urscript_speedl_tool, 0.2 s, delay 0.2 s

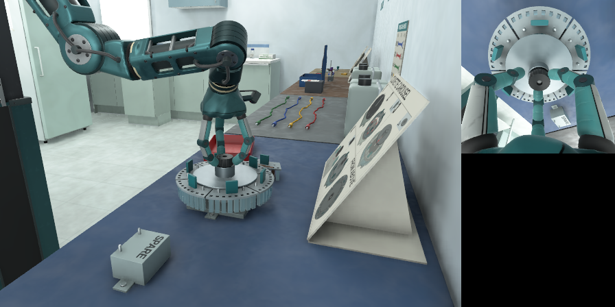R -16 244 687, 0 100 0, 17 0 -99, 41, tips 0 -35 152, 25 14 152, -20 12 153. Camera 350, 0 33 95, 100 0 0

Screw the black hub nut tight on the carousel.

speedl(in_tool([0.003, 0.002, -0.002, -0.01, 0.00, 1.97]), a=5)
rq_move(228)
set_thumb([0.000, 0.016, -0.005])
set_index([-0.020, -0.013, -0.021])
set_middle([0.021, -0.013, -0.024])
